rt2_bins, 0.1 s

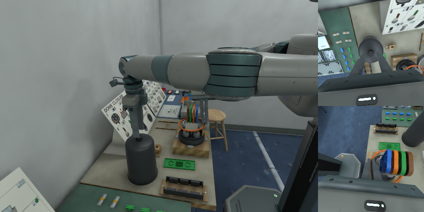R 471 14 157, -8 55 -83, 99 -2 -10, 5. L 742 250 231, 0 0 -100, -1 -100 0, 46. Base. Camera 522 797 601, 21 -89 -41, -98 -21 -4

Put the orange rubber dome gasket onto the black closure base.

0 128 128 123 128 128 128 254 128 128 128 128 128 128 163 128 128 128
